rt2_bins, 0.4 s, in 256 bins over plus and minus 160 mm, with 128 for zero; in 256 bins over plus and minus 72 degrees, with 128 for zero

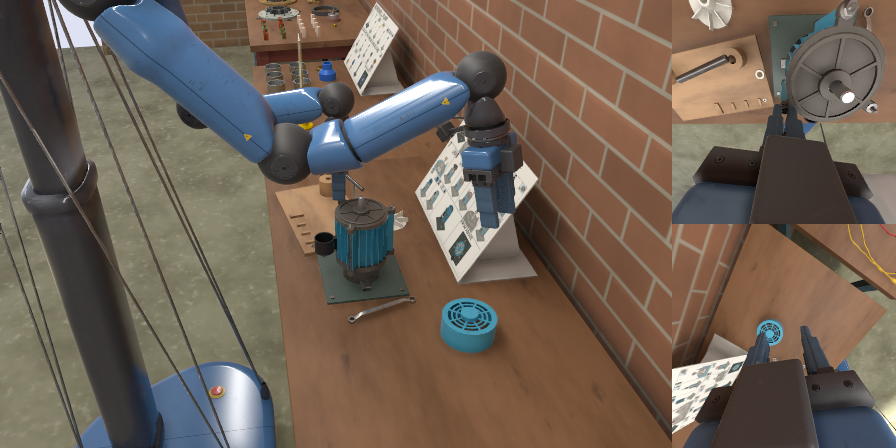R 652 -334 366, 17 -19 -97, -74 -67 0, 46. L 446 65 194, 0 0 -100, -19 -98 0, 8. Base. Camera 284 -1138 906, 11 83 -55, 99 -14 -2

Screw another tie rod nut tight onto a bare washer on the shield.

0 128 128 128 128 128 128 129 129 130 128 128 128 76 240 128 128 128
